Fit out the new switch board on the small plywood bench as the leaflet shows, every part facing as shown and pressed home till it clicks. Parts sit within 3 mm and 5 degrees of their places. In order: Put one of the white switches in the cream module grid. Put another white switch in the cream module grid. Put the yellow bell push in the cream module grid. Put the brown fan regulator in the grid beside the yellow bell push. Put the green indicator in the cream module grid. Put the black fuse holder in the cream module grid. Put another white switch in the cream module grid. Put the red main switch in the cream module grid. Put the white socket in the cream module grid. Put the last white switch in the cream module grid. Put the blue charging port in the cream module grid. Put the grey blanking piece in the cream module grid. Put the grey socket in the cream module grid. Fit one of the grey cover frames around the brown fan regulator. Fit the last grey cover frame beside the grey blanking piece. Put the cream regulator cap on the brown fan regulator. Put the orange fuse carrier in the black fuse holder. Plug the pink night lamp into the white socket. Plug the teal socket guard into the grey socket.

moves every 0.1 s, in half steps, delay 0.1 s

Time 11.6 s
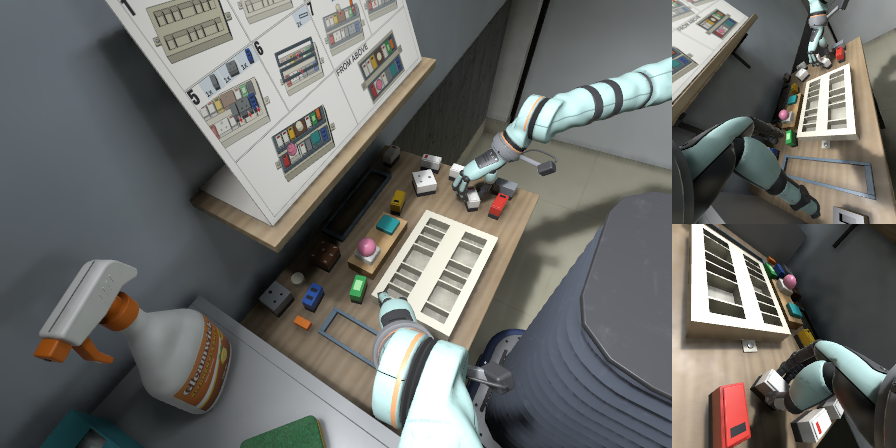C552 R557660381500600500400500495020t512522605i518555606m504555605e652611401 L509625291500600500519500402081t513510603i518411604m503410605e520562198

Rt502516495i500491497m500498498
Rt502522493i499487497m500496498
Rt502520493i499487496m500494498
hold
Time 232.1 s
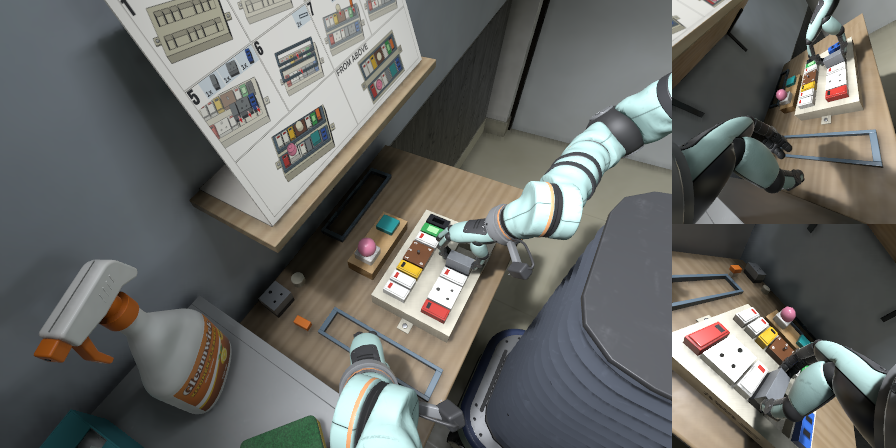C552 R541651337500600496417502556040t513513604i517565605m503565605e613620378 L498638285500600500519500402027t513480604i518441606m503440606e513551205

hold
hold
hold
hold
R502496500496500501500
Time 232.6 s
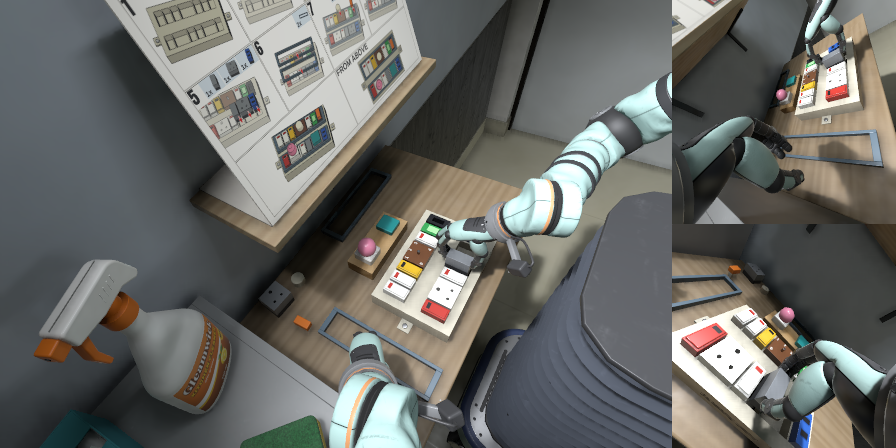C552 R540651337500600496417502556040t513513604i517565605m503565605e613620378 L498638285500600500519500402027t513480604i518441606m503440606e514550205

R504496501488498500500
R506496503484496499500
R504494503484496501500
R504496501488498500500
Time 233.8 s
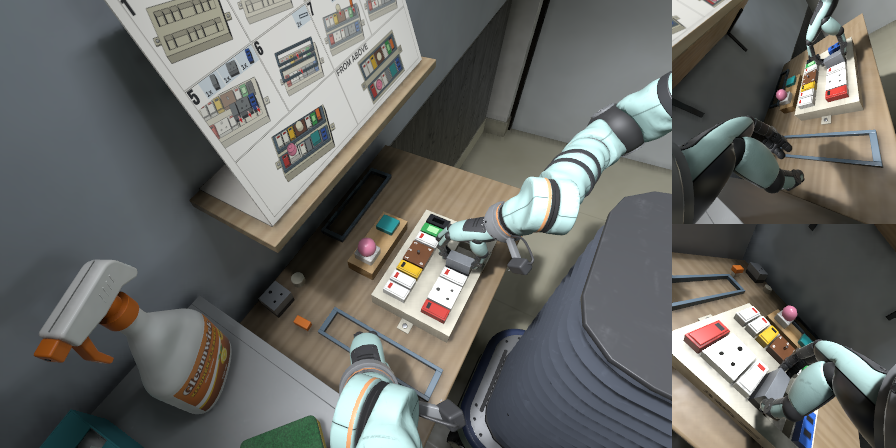C552 R541652337500600496416503554040t514513604i517565605m503565605e613620379 L498638285500600500519500402027t513480604i518441606m503440606e514550205

R501502494
hold
hold
hold
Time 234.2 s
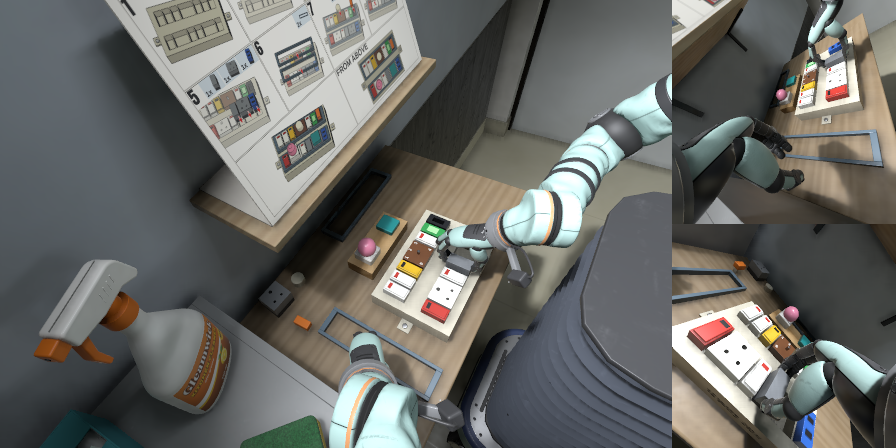C552 R541653336501600501416500555040t513513604i518565605m503565605e612621376 L498638285500600500519500402027t513480604i518441606m503440606e514550205

R502500500t501527493i499483497m501491498
R502504500t503540484i499474492m501486496
R502508500t504543482i499472491m500485496
R504512501t504544481i500471490m500484495
R504514501
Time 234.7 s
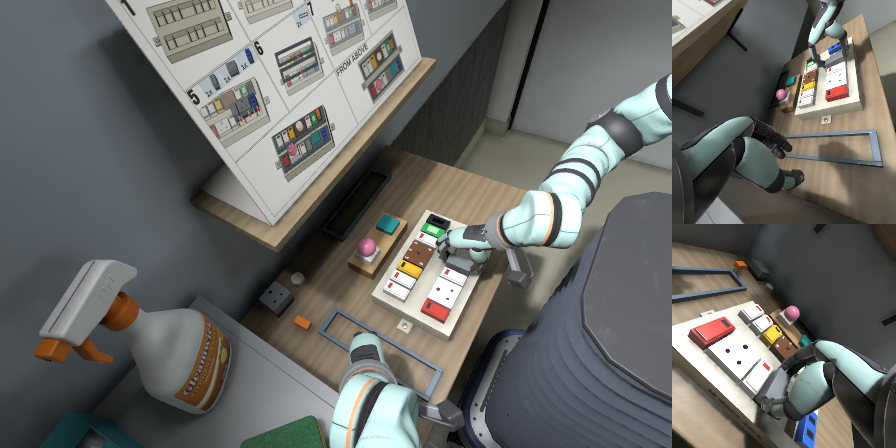C552 R541654336501600501416500555039t513514604i517565605m504565605e612620376 L498638285500600500519500402027t513480604i518441606m503440606e514550205

R502510500
R502512500
R502516500
R502518500
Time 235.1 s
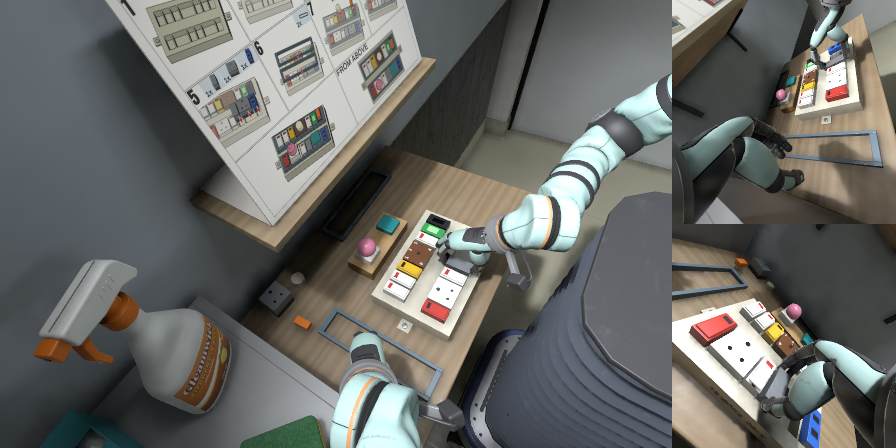C552 R541655336501600501416500555038t513514605i519564605m504565605e612621376 L498638285500600500519500402027t513480604i518441606m503440606e513550205

R502522500
R502518500
hold
hold
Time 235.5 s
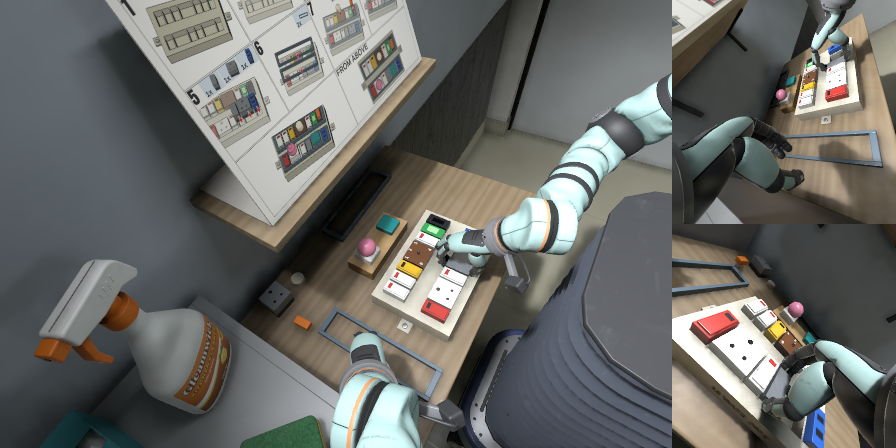C552 R540657336500600501416500555038t512514604i519564605m504565604e612620376 L498638285500600500519500402027t513480604i518441606m503440606e513551205

R504510501
R504504501
R502500500
R504498501
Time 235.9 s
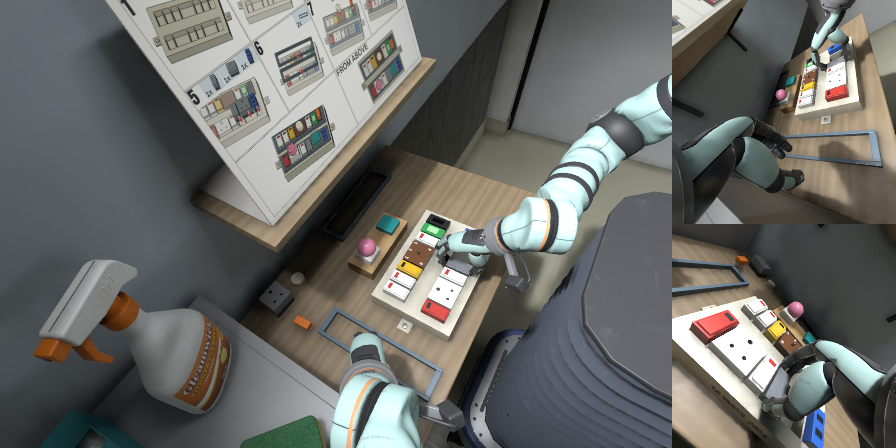C552 R541657336501600501416500555038t513514604i519564605m504565605e612621376 L498638285500600500519500402027t513480604i518441606m503440606e513551205

R504498501
hold
hold
Rt502531491i498480495m500489498 L492498511500496500500t500504500i500497499m500497499
R502496498t500508499i500495499m500497499 L478498522502490502500t500510500i500491499m500491499
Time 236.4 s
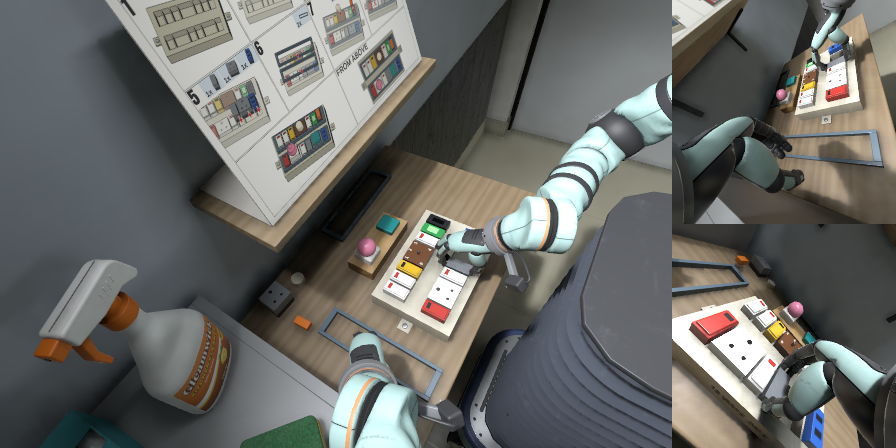C552 R541657336501600501416500555038t513514604i519564605m504565605e612621376 L498638285500600500519500402027t513480604i518441606m503440606e514550205

Rt500499500i501500500m500501500 L465498535502484502500t500513500i500487500m500488500
R502494500t500499500i501501500 L458498543502480502500m500490500
Rt500498500i500501500m500501500 L446496553503474505500
R502492500t500498500i500502500m500502500 L434496562507470507500
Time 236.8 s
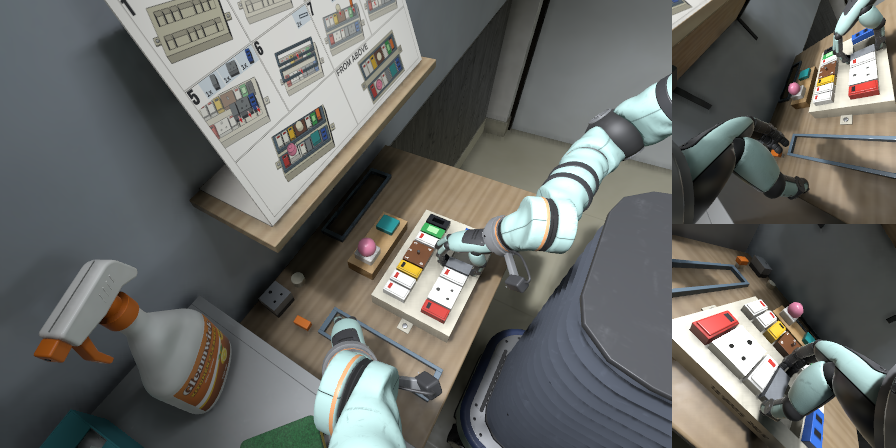C552 R541656336501600501416501555043t513511605i519566605m504567605e612621376 L491639292499600501530501405050t513492604i518429605m503429605e510555209

R504484501t500493499i500506500m500507500e495496503 L429496567508468510500
R504472501t500495500i499506500e496498501 L431496567512468514500
R502454500t500498500i499503500m500503500e495502491 L434496565515468517500
R504438503t500501500i499499500m500499500e496504487 L434496565517468517500
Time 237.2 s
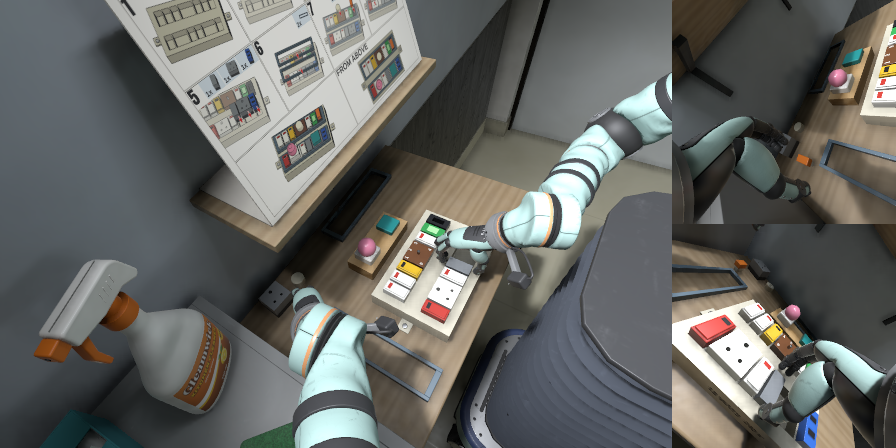C552 R541653336501600501416500554053t513506604i519572605m504572605e612621376 L475639306492600505551509414054t513494604i518427605m503427605e506566218

R511432518500494500500t500502500m500498500e505498505 L434496564521470520500
R522436538500486500500e514492535 L436500562522470522500
R534460561500476500500 L441508561519472518500
R541486576500468500500 L446522555513476508500
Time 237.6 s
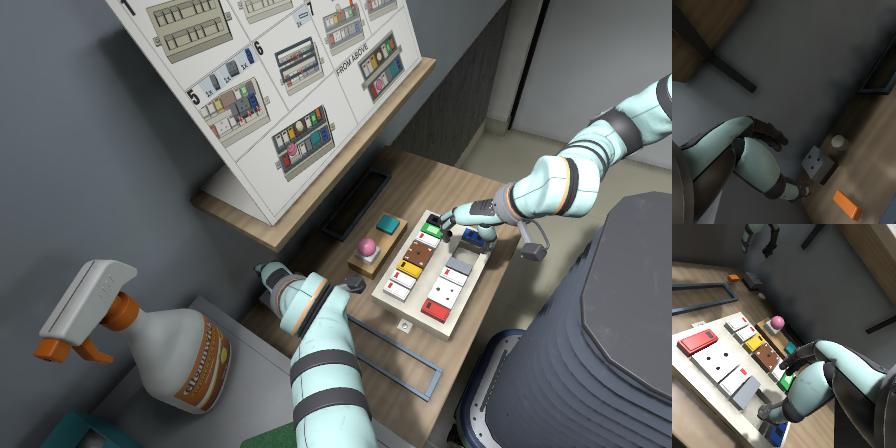C552 R543640340501600500413500550052t513507604i518571605m504571605e613620378 L459639320477596516567527431054t513494604i518427605m503427605e505581229

R544496583500466500500 L465538538499484492500
R546500583498466500500 L485550518486492477500
R547500581498466500500 L495544505482498476500
R547498581500466500500e587414584 L498532500485500481500
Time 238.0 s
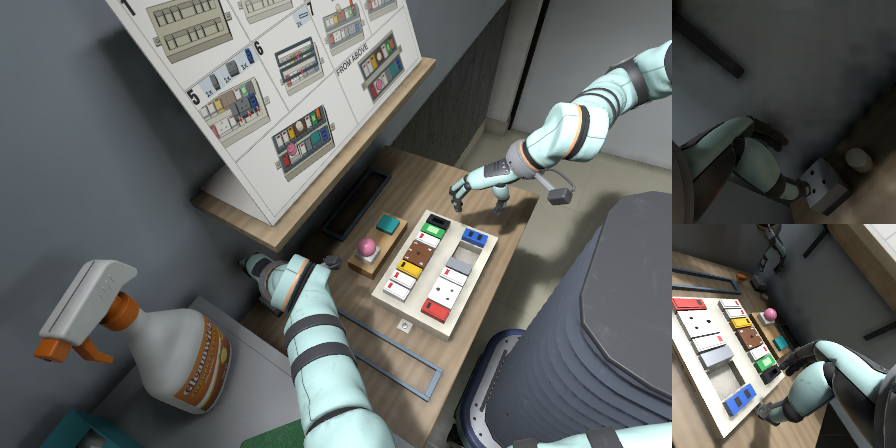C552 R552638357500600500404500527051t513507604i518571605m504571605e627609402 L451647329482597513576523439054t513494604i518427605m503427605e505587243

R546498583500466500500 L500518500490500486500
R544500583498466500500 L500506500495500493500
R539500576498468500500 L502500498498500498500
R535498565498472500500 L502498498
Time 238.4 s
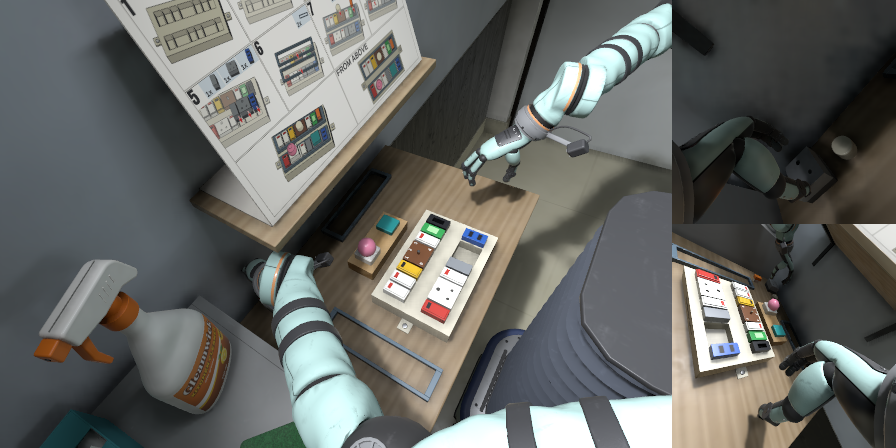C552 R561638375500600500400500501051t513507604i518571605m504571605e646591417 L451653329492600505578509438054t513494604i518427605m503427605e504585249

R529498552500478500500
R521498540500484500500
R514498525498490500500
R508498514500494500500
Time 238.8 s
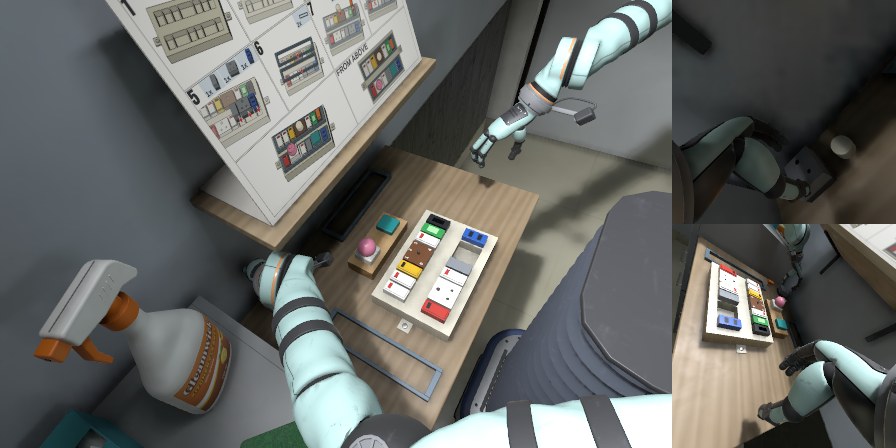C552 R567638387500600500401500483051t513507604i518571605m504571605e656577421 L451653329492600505578509438054t513494604i518427605m503427605e504585249

R505498505
hold
hold
hold
hold
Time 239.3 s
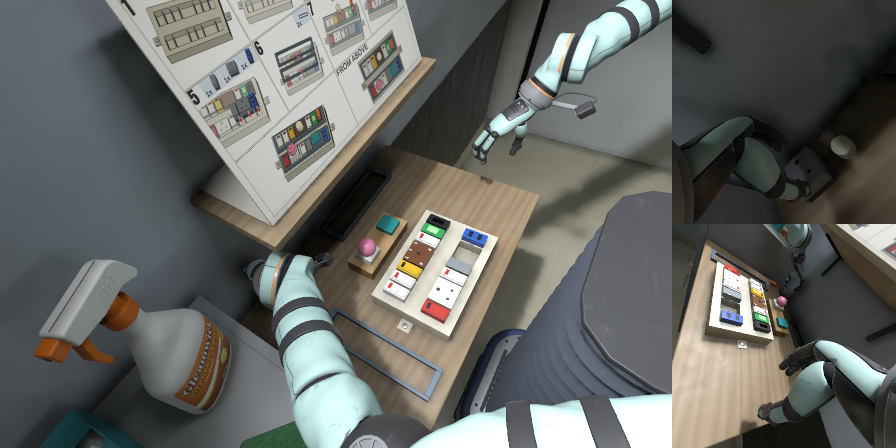C552 R568638389500600500402500481051t513507604i518571605m504571605e657575421 L451653329492600505578509438054t513494604i518427605m503427605e504585249

hold
hold
L501496496
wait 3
L502502500498500498500
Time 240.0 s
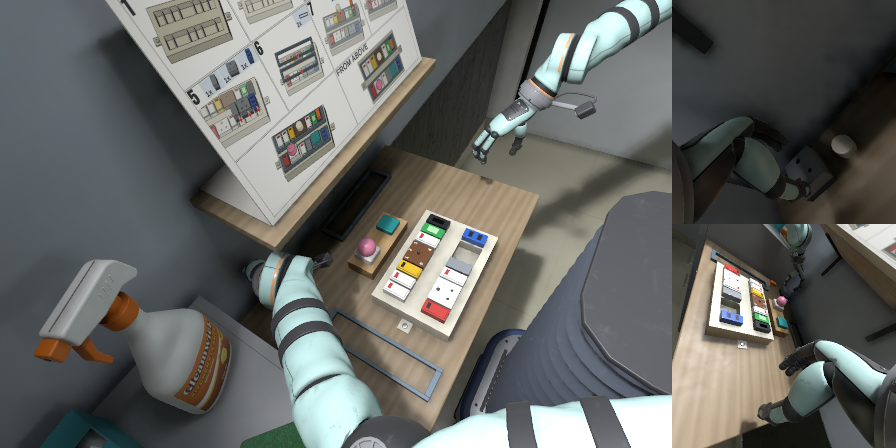C552 R568638389500600500402500481051t513507604i518571605m504571605e657575421 L451653328492600505578509438054t513494604i518427605m503427605e503585249

L500508498497500495500
L500512498495500493500
L500516498495500493500e498496524
L500516498495500493500
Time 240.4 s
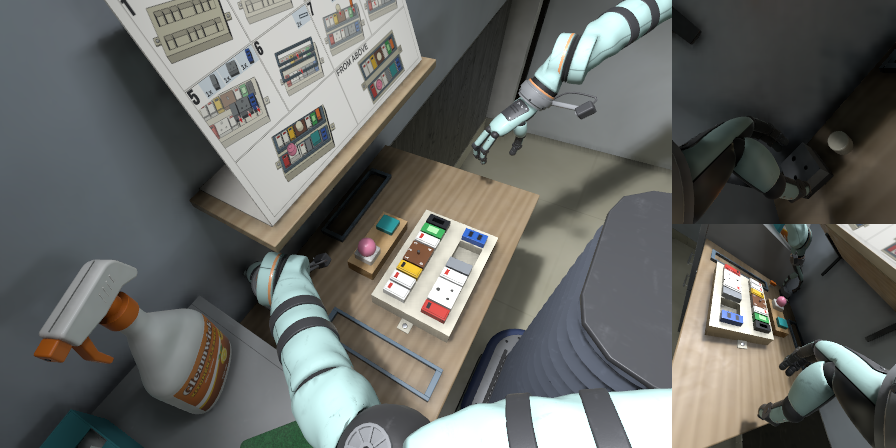C552 R568638389500600500402500481051t513507604i518571605m504571605e657575421 L451656328496600503578504438054t513494604i518427605m503427605e503585251

L500514498
L500512500499500496500
L500508500
L502502500498500498500m501498500
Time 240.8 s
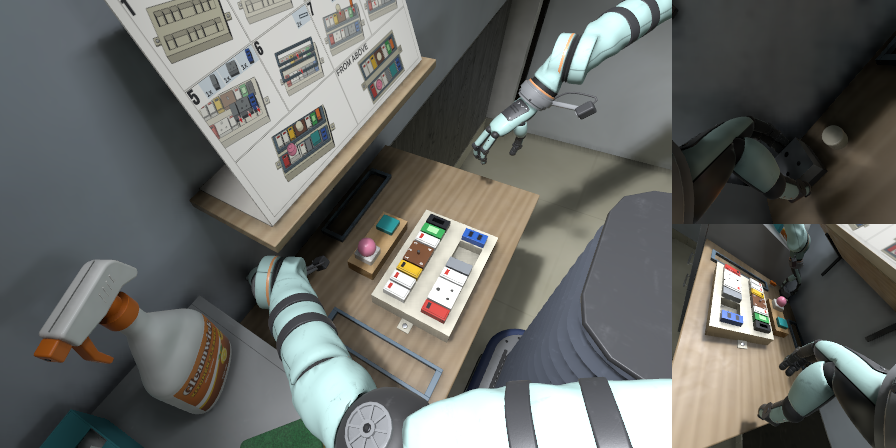C552 R568638389500600500402500481051t513507604i518571605m504571605e657575421 L451659328500600501578501438053t513494604i518427605m503429605e504585255

hold
L500498498498500500500
hold
Lm500498500
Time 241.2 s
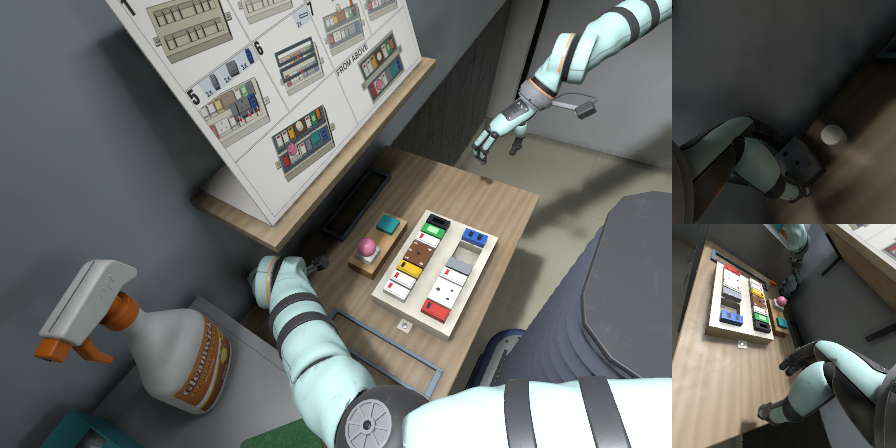C552 R568638389500600500402500481051t513507604i518571605m504571605e657575421 L451660328500600500578500438054t513494604i518427605m504428605e504585255

Lt500496500i500503500m499502500
Lt500494500i500505500m499505500
hold
Lt500495500i500505500m500505500
Lt500496500i500505500m500505500
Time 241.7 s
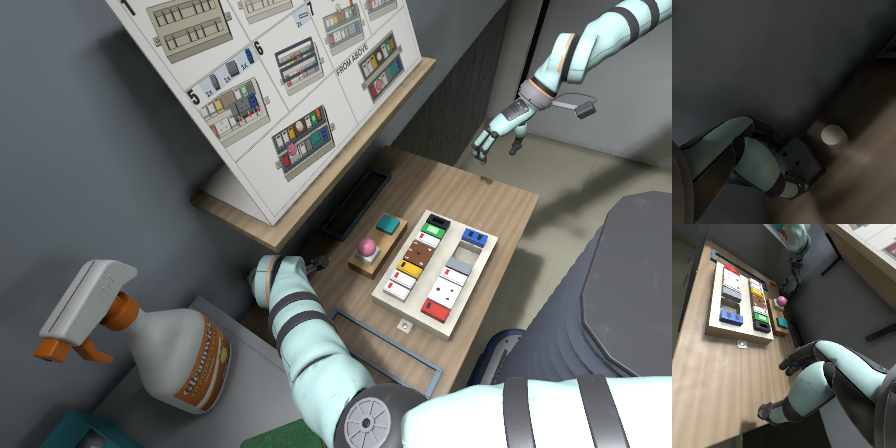C552 R568638389500600500402500481051t513507604i518571605m504571605e657575421 L451660328500600500578500438045t513490604i518431605m503432605e504585255

Lt500501500i500505500m501500500
Lt500496500i500502500m500501500
Lt501487498i500506499m500503499
Lt501478496i499510498m500507498
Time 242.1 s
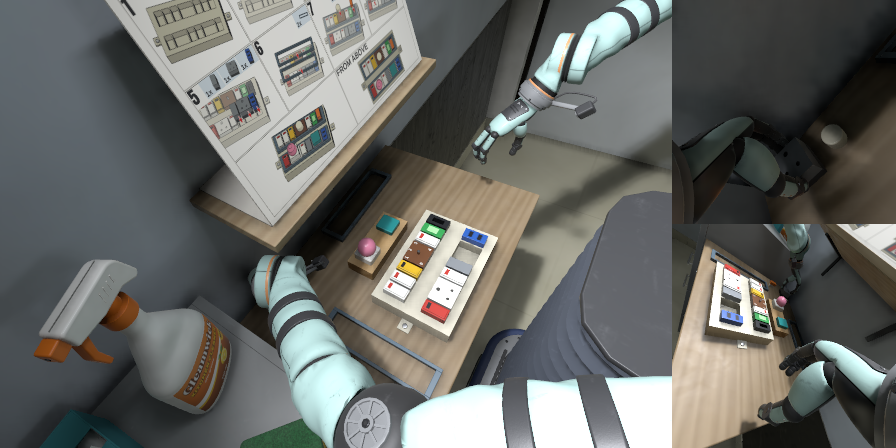C552 R568638389500600500402500481051t513507604i518571605m504571605e657575421 L451660328500600500578500438043t513490604i518435606m504434605e504585255

Lt501479496i499512498
Lt501479496i499514497m500509498
hold
hold
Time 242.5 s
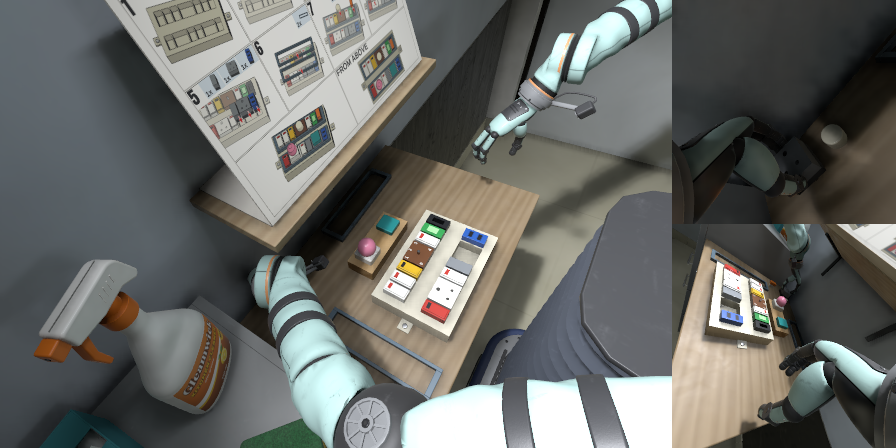C552 R568638389500600500402500481051t513507604i518571605m504571605e657575421 L451660328500600500578500438040t513487604i517435605m503435605e504585255

L502484498505500507500
L502468498510500514500
L505454497515500521500
L507440495519500528500
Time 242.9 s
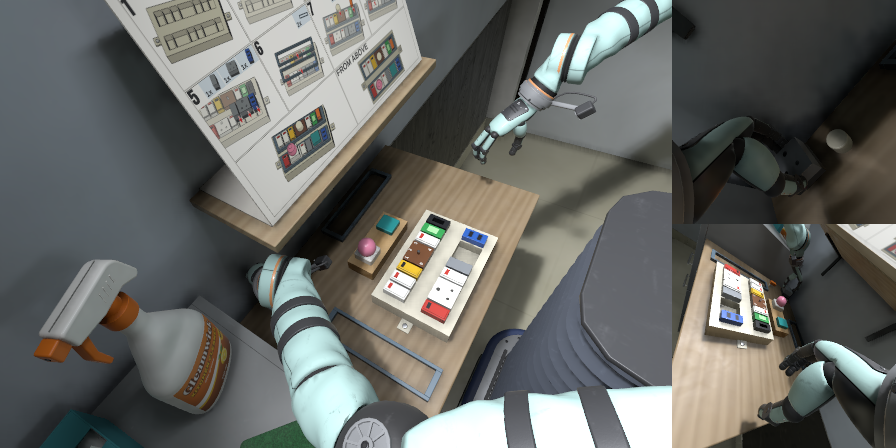C552 R568638389500600500402500481051t513507604i518571605m504571605e657575421 L451655328493600504578508438040t513487604i517435605m503435605e503585252

L515426497523500532500
L526420501525500533500
L556442506514500515500
L585472513499498494500
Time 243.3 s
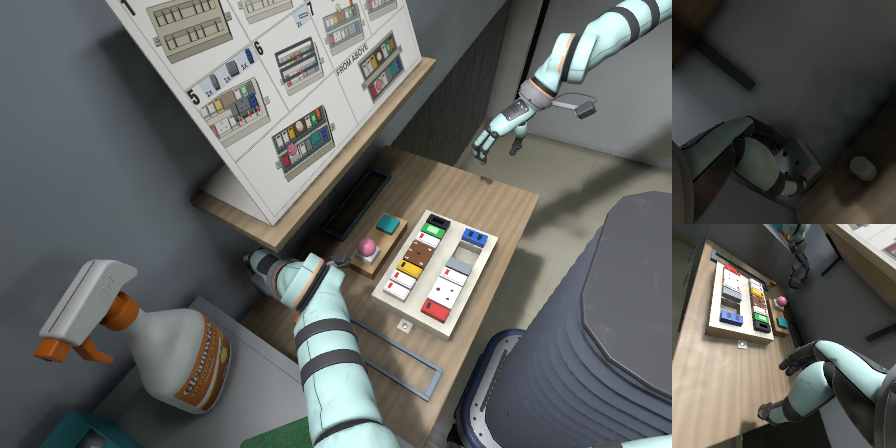C552 R568638389500600500402500481051t513507604i518571605m504571605e657575421 L455640329472594520574534442040t513487604i517435605m503435605e506588239

L600490520491498482500e499502506
L606496521488500478500
L606496519490500478500
L607496517491498480500
